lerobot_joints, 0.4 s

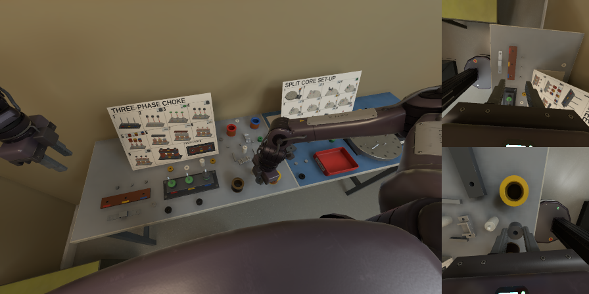R joints 87 58 -121 115 -59 -16 46, 365 -247 65, 1 0 -100, -99 -14 -1, 31. L joints 136 61 -133 104 -84 19 35, 456 355 313, 0 0 -100, 100 -1 0, 41. Torso joints 871. Base. Camera 127 -17 711, 55 -14 -82, -24 -97 0
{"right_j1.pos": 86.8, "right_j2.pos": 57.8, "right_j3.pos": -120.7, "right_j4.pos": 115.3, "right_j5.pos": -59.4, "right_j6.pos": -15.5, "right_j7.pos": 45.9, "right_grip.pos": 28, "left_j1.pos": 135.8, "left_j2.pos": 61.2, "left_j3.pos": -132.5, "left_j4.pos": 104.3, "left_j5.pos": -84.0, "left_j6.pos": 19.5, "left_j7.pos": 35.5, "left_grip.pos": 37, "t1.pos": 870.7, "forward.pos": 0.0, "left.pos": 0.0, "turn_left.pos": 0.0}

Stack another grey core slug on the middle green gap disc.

{"right_j1.pos": 93.1, "right_j2.pos": 51.7, "right_j3.pos": -113.6, "right_j4.pos": 120.0, "right_j5.pos": -70.5, "right_j6.pos": -8.8, "right_j7.pos": 60.0, "right_grip.pos": 19, "left_j1.pos": 135.6, "left_j2.pos": 61.0, "left_j3.pos": -132.6, "left_j4.pos": 104.0, "left_j5.pos": -83.9, "left_j6.pos": 19.5, "left_j7.pos": 35.3, "left_grip.pos": 37, "t1.pos": 870.8, "forward.pos": 0.0, "left.pos": -0.2, "turn_left.pos": 0.0}
